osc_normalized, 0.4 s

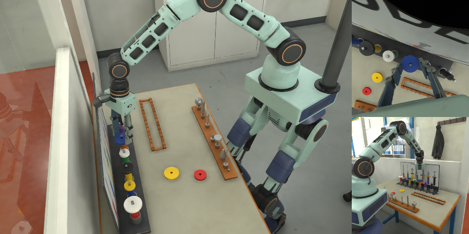R 620 -184 121, 13 3 -99, 25 -97 1, 55. Base. Camera 891 630 946, -39 -63 -67, -83 56 -4

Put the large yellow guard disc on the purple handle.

[-0.005, -0.004, 0.018, 0.000, 0.000, 0.000, 0.03, 0.000, 0.000, 0.000]
